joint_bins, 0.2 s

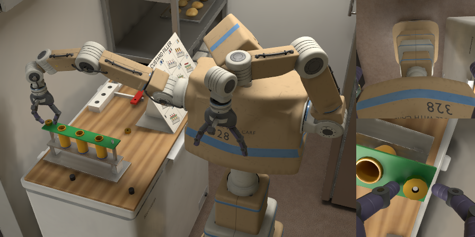R joints -20 121 -85 54 36 61 -156, 101 -792 199, 0 0 -100, 19 -98 0, 38, tips 0 -27 146, 0 27 146. L joints 167 -13 -126 77 -28 83 -63, 284 -10 434, 0 0 -100, 0 -100 0, 126, tips 0 75 146, 0 -74 147. Torso joints 543. Base. Camera 1290 297 1390, -72 -31 -63, -36 93 -5

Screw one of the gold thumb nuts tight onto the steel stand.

128 128 128 128 128 128 128 59 128 132 128 128 124 128 128 128 128 128 128 128 128 255 128 128 128 128 128 128 128 128 128 128
